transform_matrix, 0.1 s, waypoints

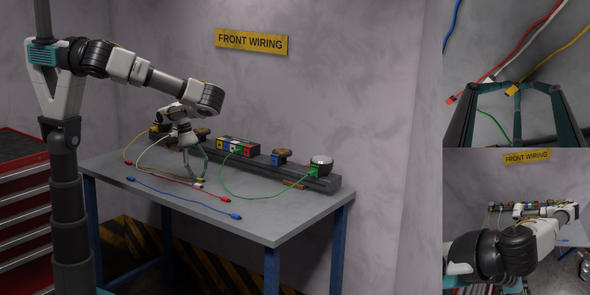R 448 -294 12, 0 -27 -96, 98 19 -5, 14, tips 0 -16 198, 8 7 196, -9 9 197. Base. Camera -1344 -1517 885, 81 50 -32, 52 -85 0
matrix: -0.198 0.980 0.000 0.448 0.944 0.190 -0.270 -0.294 -0.265 -0.053 -0.963 0.012; gripper: 0.014; thumb: 0.000 -0.016 0.198; index: 0.008 0.007 0.196; middle: -0.009 0.009 0.197
base: 0.000 0.000 0.000

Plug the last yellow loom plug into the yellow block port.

matrix: -0.203 0.979 0.001 0.448 0.942 0.195 -0.273 -0.295 -0.268 -0.055 -0.962 0.027; gripper: 0.000; thumb: 0.000 -0.001 0.193; index: -0.006 -0.003 0.190; middle: 0.005 -0.003 0.190
